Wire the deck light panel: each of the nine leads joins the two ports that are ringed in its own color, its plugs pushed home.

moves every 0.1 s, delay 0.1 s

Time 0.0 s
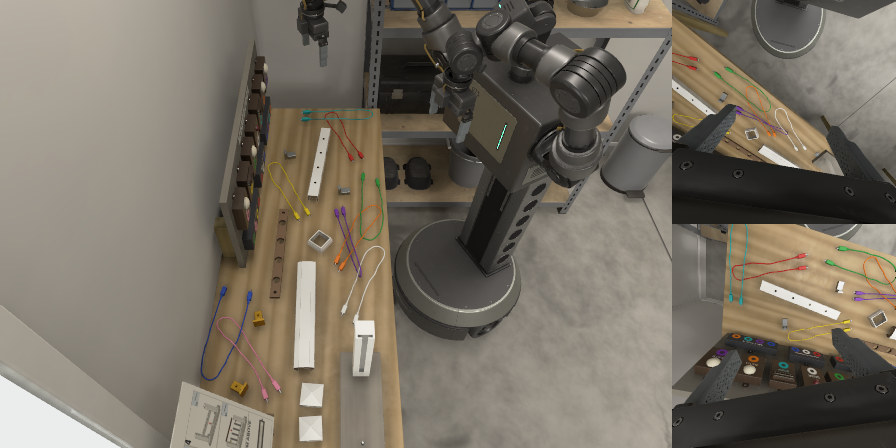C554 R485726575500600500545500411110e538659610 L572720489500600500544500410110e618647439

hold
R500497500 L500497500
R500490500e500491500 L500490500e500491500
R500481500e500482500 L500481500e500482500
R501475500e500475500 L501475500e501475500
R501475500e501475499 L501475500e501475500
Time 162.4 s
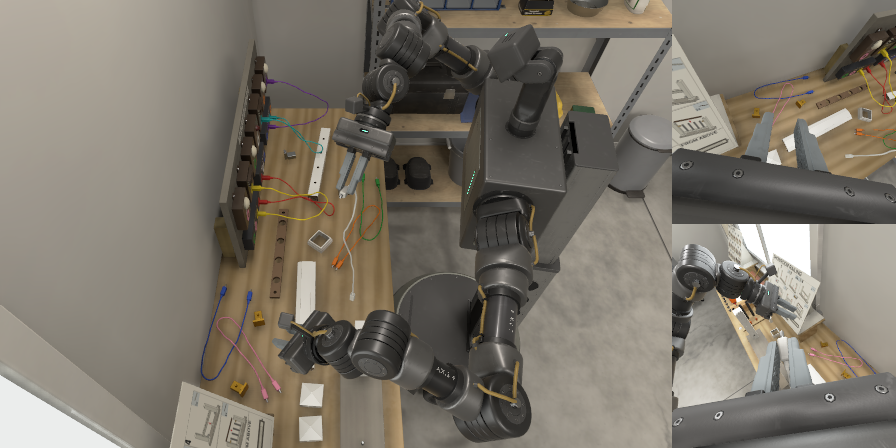C554 R504681403463553424410500544012e541662514 L471732352443571542559500581027e563711310

R496499562502512499500
R497500566502512499500
R497500565502512499500
R496501564503512498500
R496501562503512498500e513492544
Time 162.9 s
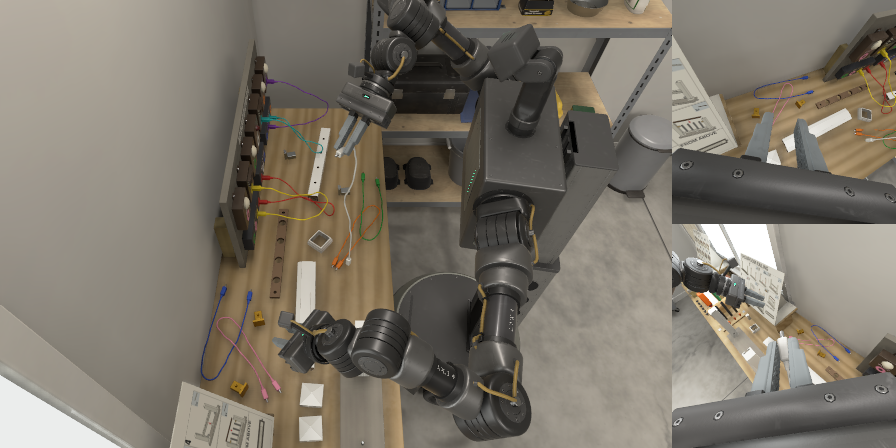C554 R502681432450555434420500560012e542659534 L471732352443571542559500581027e563711310

R497501563503512498500
R497500564502513498500
R497500565502513498500
R497500564502512498500e523495541
R497501563502512498500e529492541
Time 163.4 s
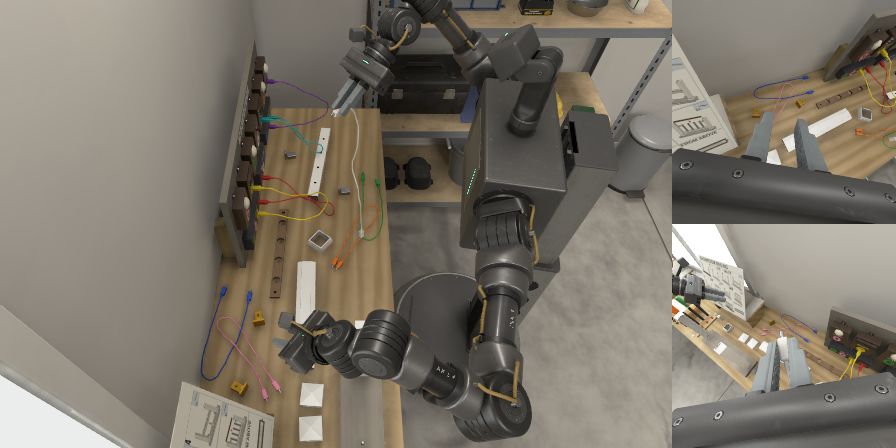C554 R501681463439559447434500575012e549657555 L471732352443571542559500581027e563711310

R497500563502512497500e530493539
R498500564502513497500e532494537
R498500564502513497500e531497535
R497500564502513498500e534497533
R497500563501512498500e533499531
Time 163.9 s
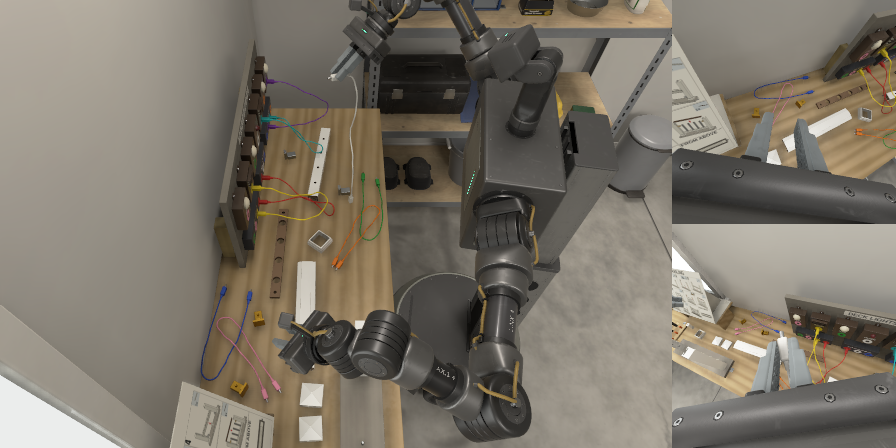C554 R500682494432563462451500587012e564654574 L471732352443571542559500581027e563711310

R498501563501512498500e531502529
R499501564501512498500e532501526
R498500564501512497500e530503523
R498500563501512497500e530502520
R498500563501513498500e528503517
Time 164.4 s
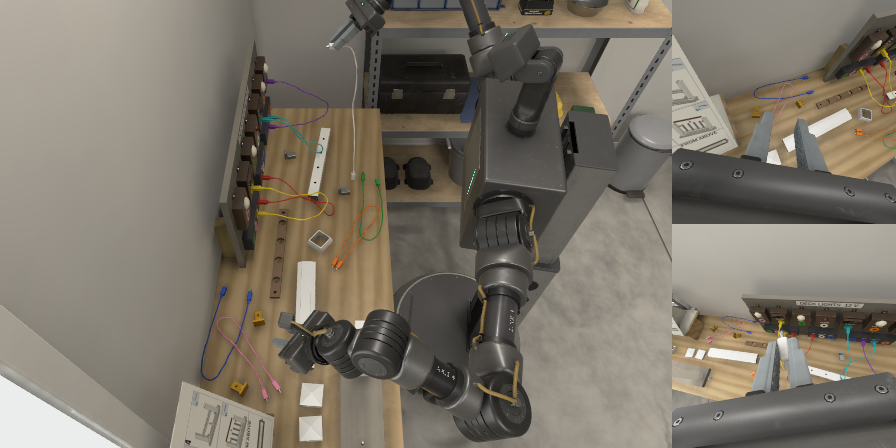C554 R499682525429566477470501595012e579655588 L471732352443571542559500581027e563711310

R498500564501513498500e524504516
R499500564501513498500e520506515
R499501564501512497500e520504512
R499503563501512497500e519504510
R498512556501511498500e513510513
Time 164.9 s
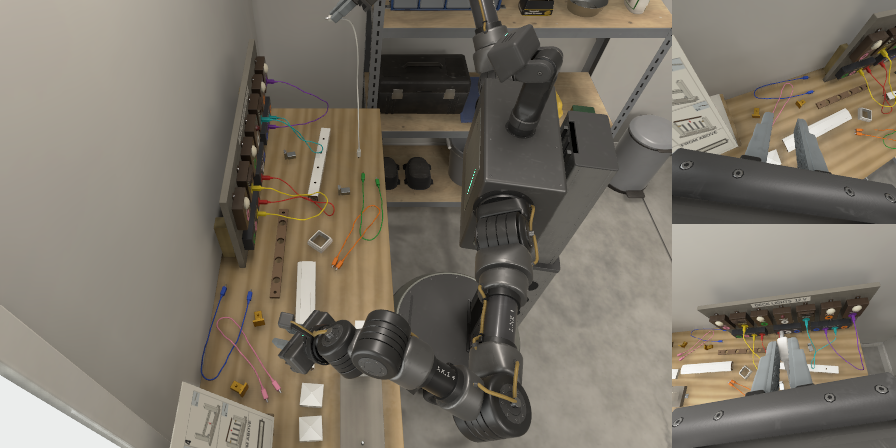C554 R499682556428569493490500600012e591658596 L471732352443571542559500581027e563711310

R499524547501510499500e508517516
R500539530500507499500e504522519
R502548514500503499500e502525519
R511552502e506527520
R523552497e512528520
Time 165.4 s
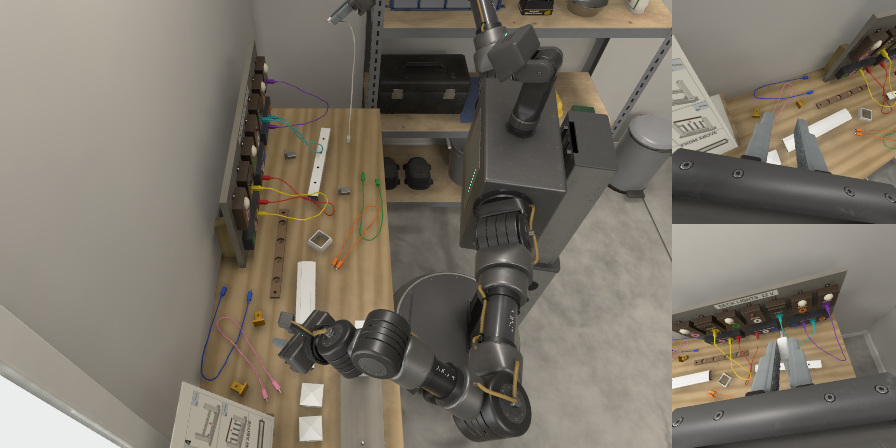C554 R499698572429571501502500600012e595666604 L471732352443571542559500581027e563711310

R535550496e518528520
R541549495500500499500e520527519
R541549495e519527517
R534551494500500498500e513524513
R513551489e494515506
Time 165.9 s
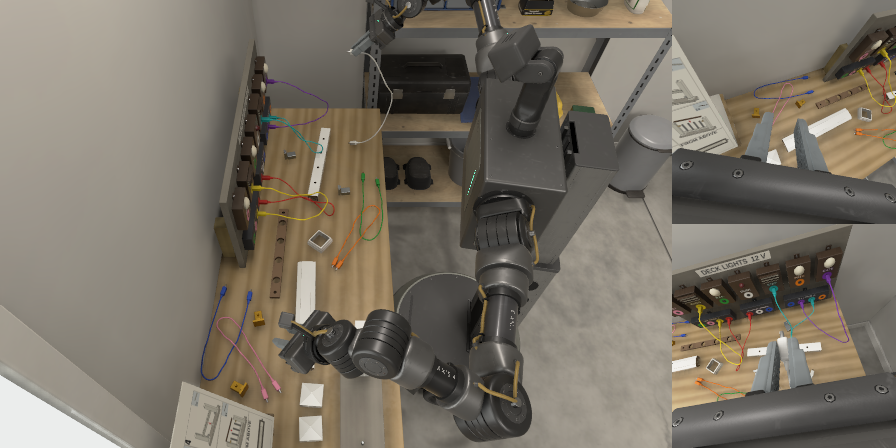C554 R516723570429571502502500600012e603679613 L471732352443571542559500581027e563711310

R489550485e473507498
R466545482500500498500e453502492
R454540482e445506488
R448534482e444507485
R448533482e446510482
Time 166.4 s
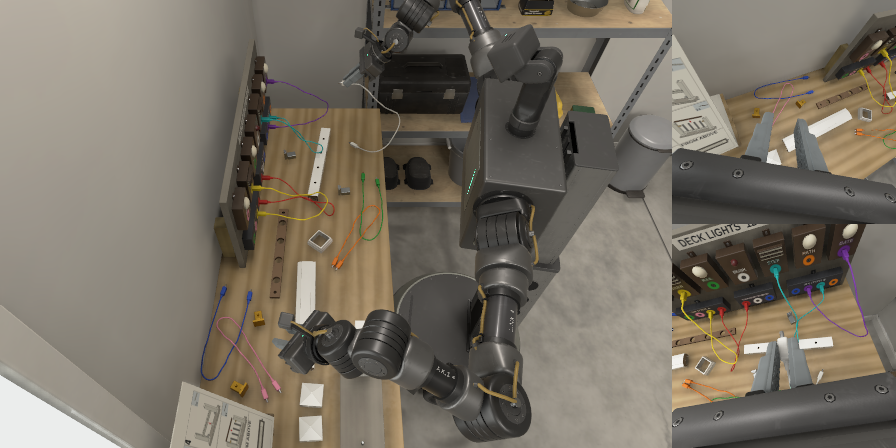C554 R506745563432573502502500600012e589684612 L471732352443571541559500581027e563711310

R449533483500500500500e449512481
R449533482e451515479
R448533482e454517478
R448533482500500500500e456520476
R451535483e459523476
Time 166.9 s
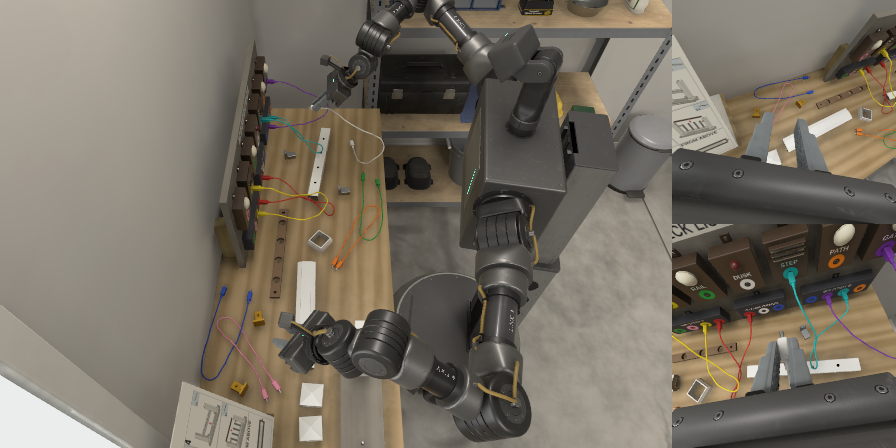C554 R481762554432574502502500600012e564690603 L471732352443571541559500581027e563711310

R456538483e463525476
R464540485500500500500e469525478
R471542486
R477543487
R481543487500499500500
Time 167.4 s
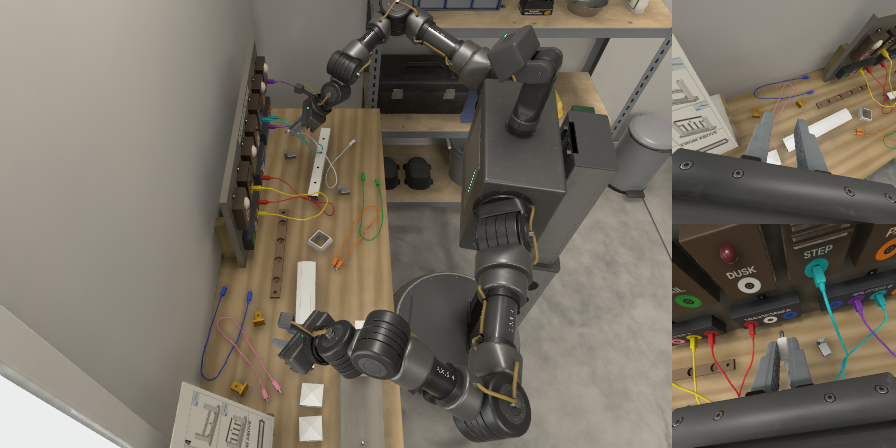C554 R463781547433574502502500600012e547702591 L471732352443571542559500581027e563711310

R484543488
R486544489
R487544489500500500500e485529482
R486542489
R483534491
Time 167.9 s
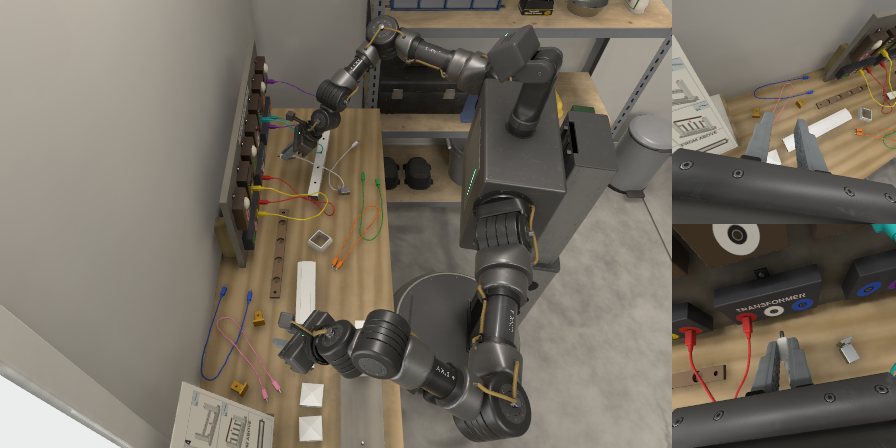C554 R456803541434575501502500600012e538717584 L471732352443571541559500581027e563711310

R481525494500500500500
R486512498
hold
hold
hold
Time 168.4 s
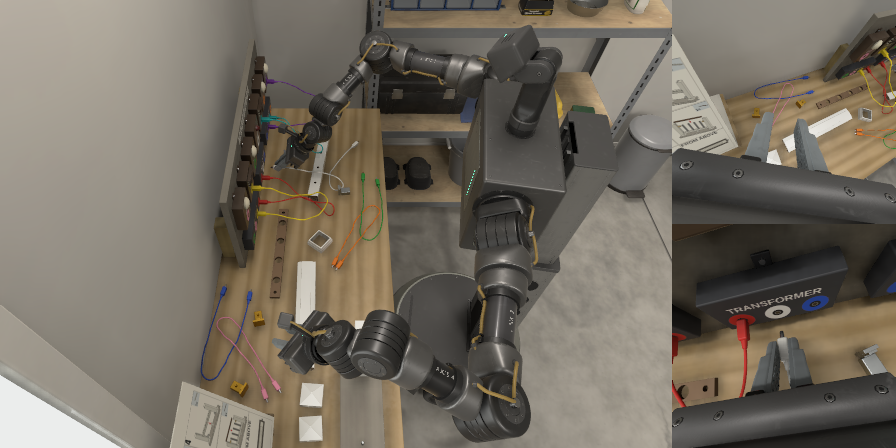C554 R450812539434575501502500600012e534725577 L471732352443571542559500581027e563711310

hold
hold
R499500500
hold
R499499500
hold
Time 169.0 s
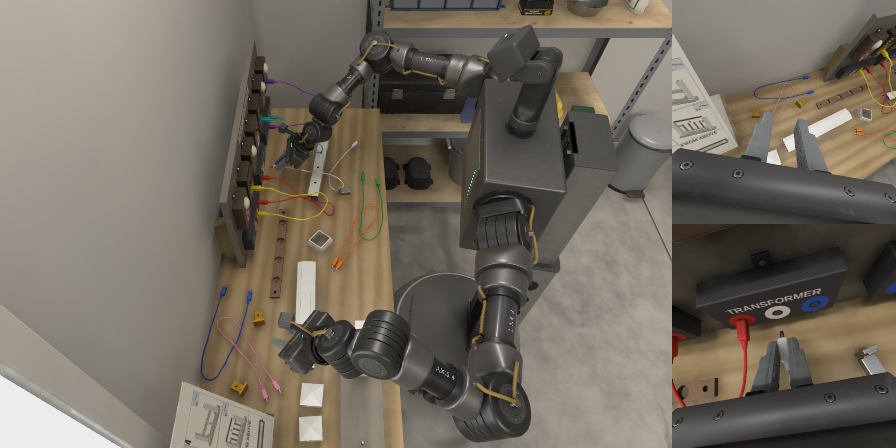C554 R450812539434575501502500600012e534725577 L471732352443571542559500581027e563711310

hold
R491500500
R483500500
R479500500
R482500500
R485499500
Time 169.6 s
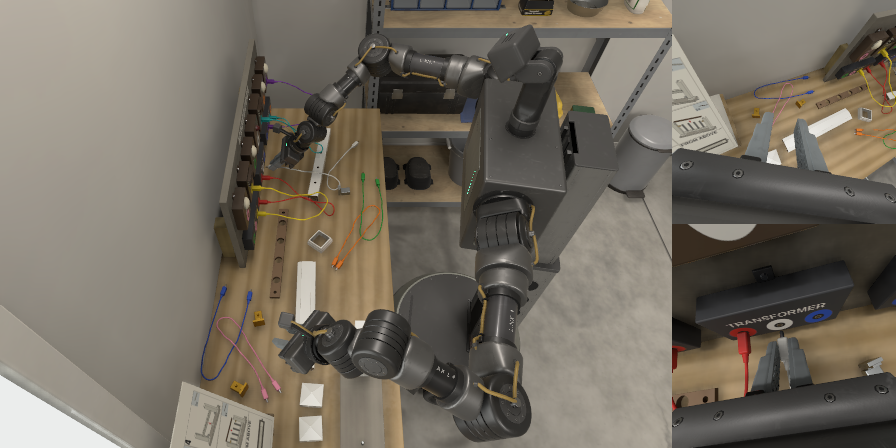C554 R444812539434575501502500600012e532726573 L471732352443571542559500581027e563711310

R486499500
R483499501
R482500501
R484500501
hold
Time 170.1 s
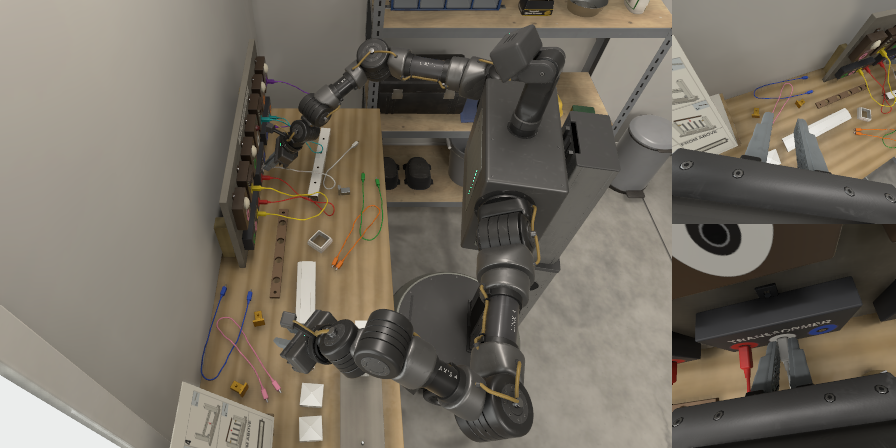C554 R441811539436577501501500600012e530727569 L472732352443570542559500581027e563711310

R489500500 L495503500
R494500500
R497500500499500503500
R499500500
R500500501 L499500500
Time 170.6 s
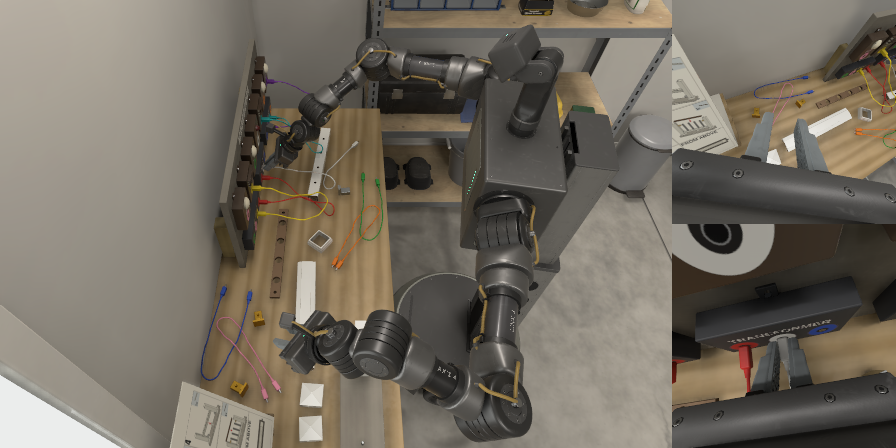C554 R441811539435576501502500600012e530727570 L472732352443571542559500581027e563712310

R499500500
hold
hold
R500500500500500500500
hold
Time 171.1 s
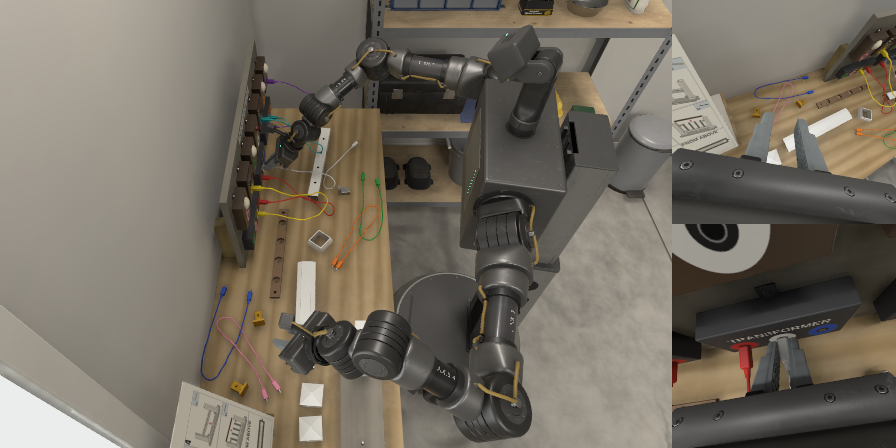C554 R441811539434575501501500600012e531727571 L471732352443571542559500581027e563711310

hold
hold
R500500500500500500514
hold
hold
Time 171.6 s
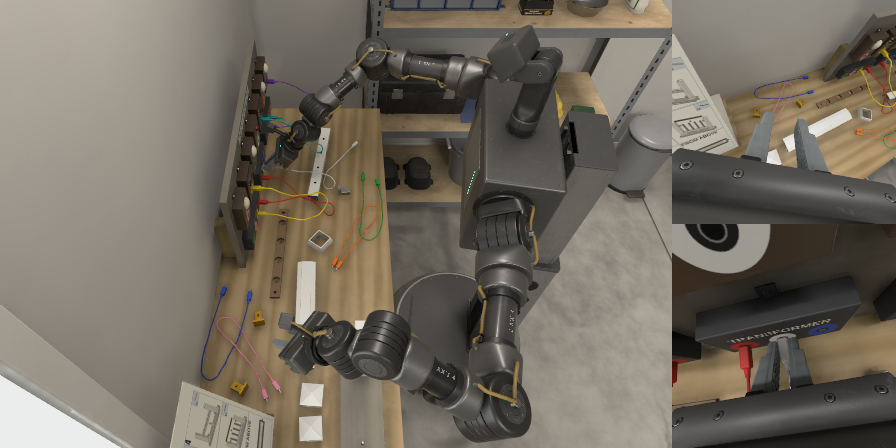C554 R441811539434575501501500600012e531727571 L471732352443571542559500581027e563711310

hold
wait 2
R507491500500500501500
R514481501500502501500
R519467505500510500500
R520459508500518498500
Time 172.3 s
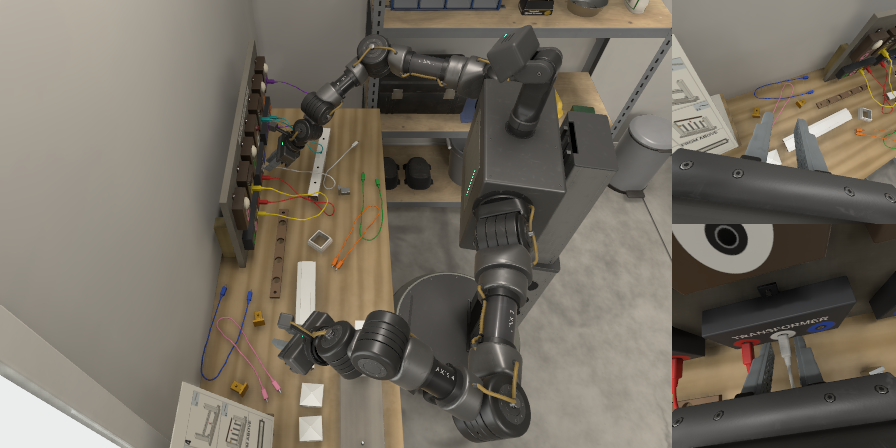C554 R442810539434575501502500600026e532725574 L471733352443571542559500581027e563711310

R519452511500525497500
R519453512499528496500e493468484
R523459515499530497500e493472482
R530467518499530497500e494469481
R537478523499531497500e497468483
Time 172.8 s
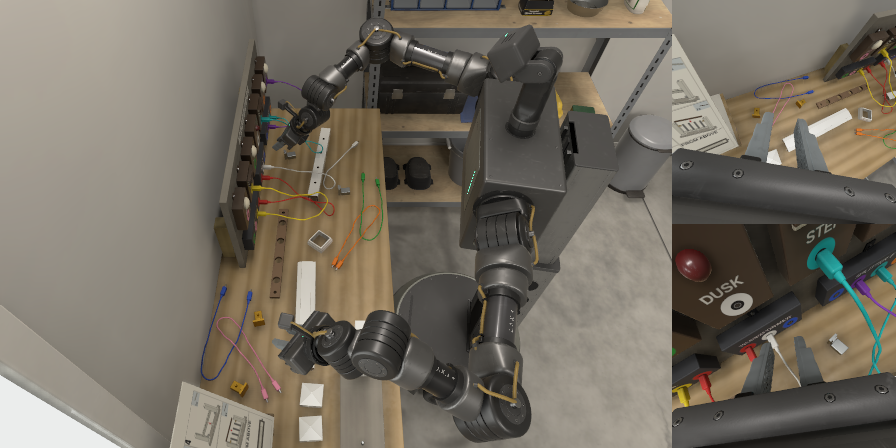C554 R452789544440577522535501594026e531711571 L471732352443571542559500581027e563711310

R542485526498530497500e499463484
R548494529498531497500e502465487
R551497529498531497500e504466489
R553501529498531497500e505470491
R553501530498531497500e507470493
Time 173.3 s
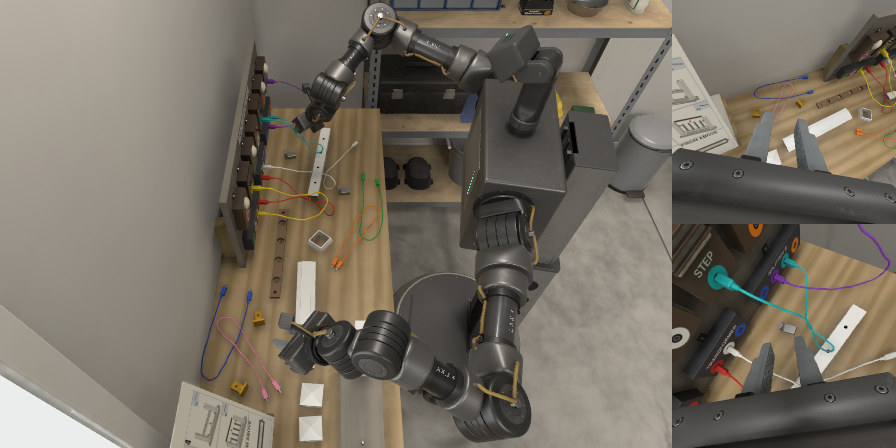C554 R471781555460580544575502566026e531695565 L471732352443571542559500581027e563712310

R553501529497531497500e509471496
R554500529497531498500e510477502
R553501527497531498500e511486511
R551504526497530499500e511490514
R546510524497531499500e509497516
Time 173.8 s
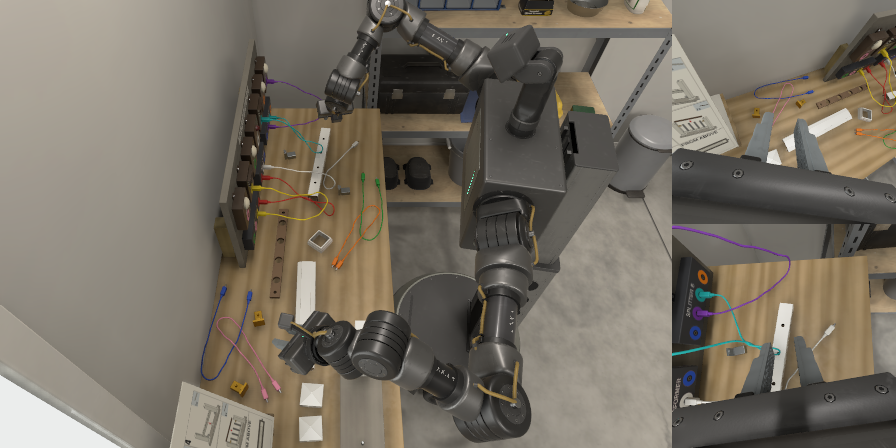C554 R499781569490584554599501516026e536683566 L471732352443571542559500581027e563711310

R540516520497531499500e506506518
R531527515496531499500e501521519
R521535511496530500500e497529516
R513544507497529501500 L500500500
R506548504498528501500
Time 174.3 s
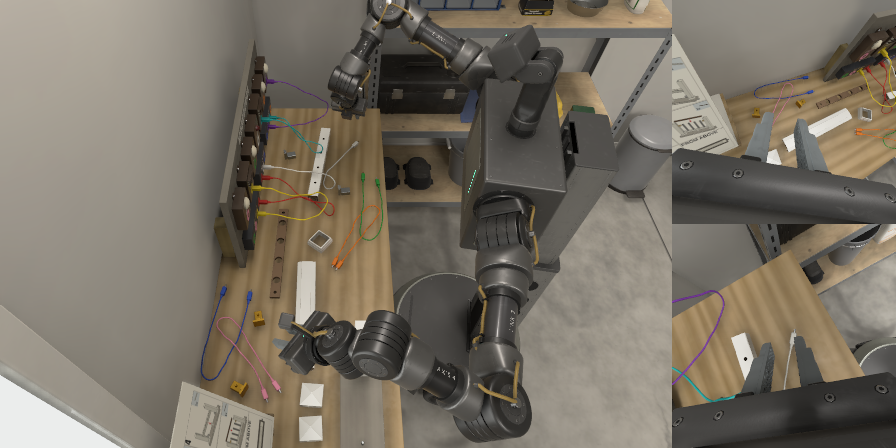C554 R517791578517587547594500466026e538689574 L471732352443571542559500581027e563711310

R503545502498524501500
R502535501498519501500
R502521500499511501500
R501508500
hold
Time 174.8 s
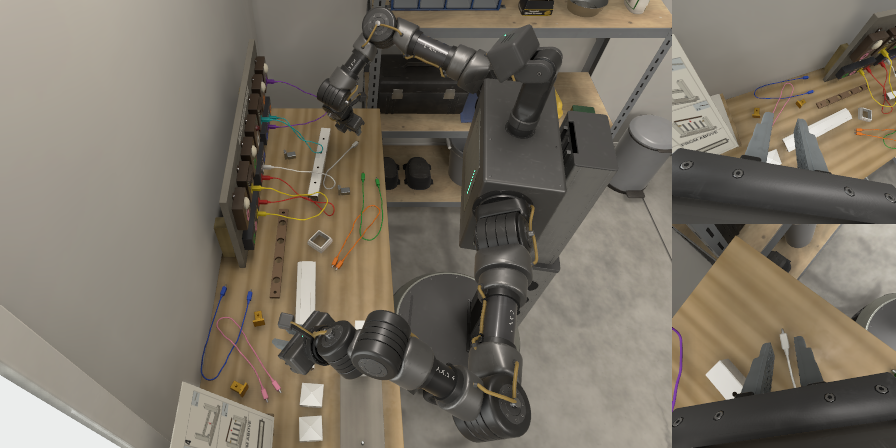C554 R519810579531588536575500434026e535705576 L471732352443571542559500581027e563712310

hold
hold
R500514503
R500528506
R501537508
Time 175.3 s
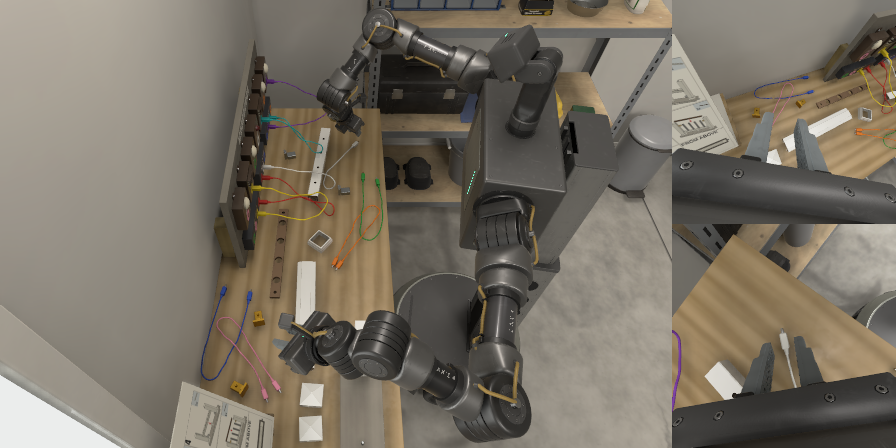C554 R519810579531588536575500434026e535707576 L471732352443571542559500581027e563711310

R501536508
R501531505e501528503 Le499500500
R502524503e503526505 Le500500500
R501514502
hold
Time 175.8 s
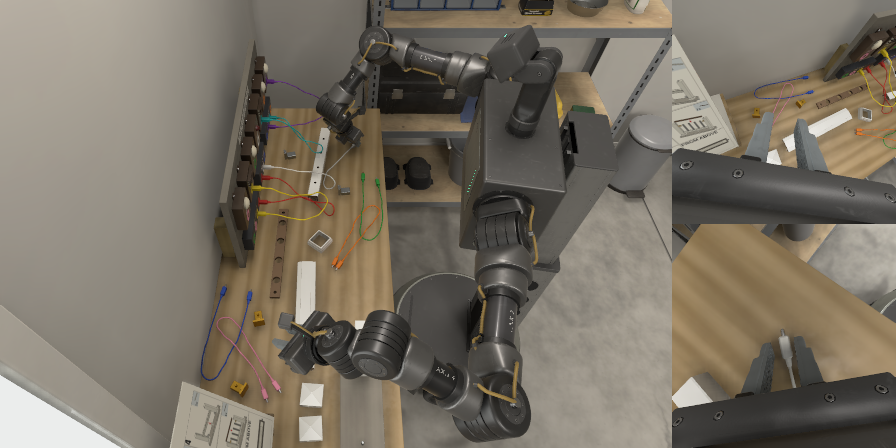C554 R519827582531588535575500434026e534721577 L471732352443571542559500581027e563712310

hold
hold
R500498499500499500500
R500497499499498500500
R500497499
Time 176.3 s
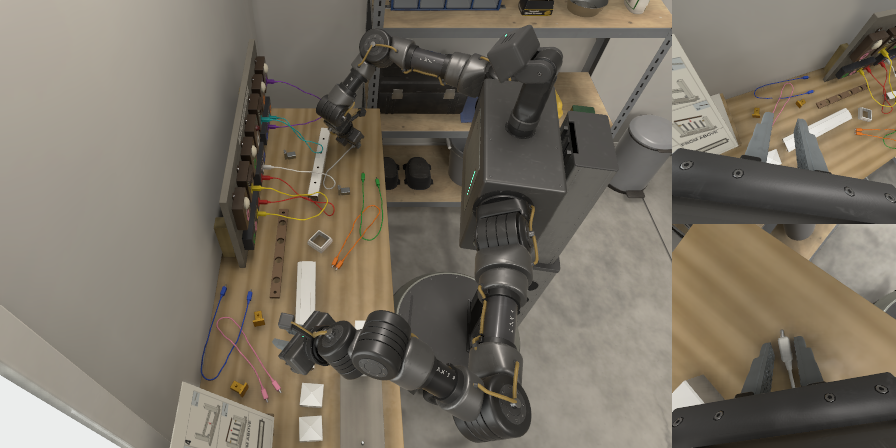C554 R519828583531588536576500435026e534722577 L471732352443571542559500581027e563712310

R501498499500499500500
hold
R500500500
hold
R500500500500500500474
